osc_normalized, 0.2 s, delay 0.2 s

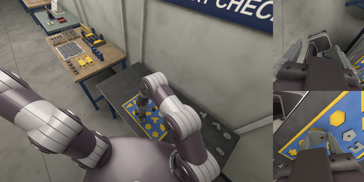R 367 24 63, 0 0 -100, 95 31 0, 51. L 169 461 195, 0 0 -100, 84 -54 0, 94. Base. Camera 15 13 877, 59 8 -80, 13 -99 0

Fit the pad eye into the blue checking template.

[0.000, -0.004, -0.004, 0.000, 0.000, 0.000, 0.10, 0.000, 0.000, 0.000, 0.000, 0.000, 0.000, -1.00, 0.000, 0.000, 0.000]
